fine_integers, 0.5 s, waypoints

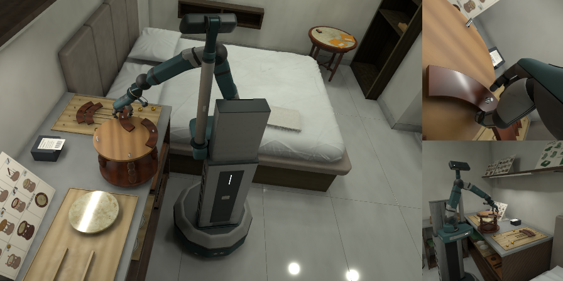R 91 546 1028, 13 1 -99, -11 99 0, 29, tips 15 16 124, 15 78 125, 6 44 74. Base. Camera -1088 397 2048, 68 -19 -71, -16 -98 11
9106,54612,102762,-1618,30015,112,2942,1527,1637,12440,1543,7793,12542,618,4364,7409,0,0,0

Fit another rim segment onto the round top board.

7443,53250,105696,-299,30481,3584,3340,1482,1306,12437,1512,7995,12524,618,4379,7475,4,0,0
